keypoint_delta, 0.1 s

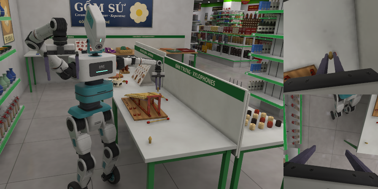R -394 292 1139, 0 100 0, 97 0 26, 128. L 181 676 2244, 3 98 -21, 99 0 13, 21. Base. Camera 739, 1 31 95, 100 -2 0

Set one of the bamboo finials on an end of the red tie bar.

R500500500 L499469456477500495518500502 B500500500
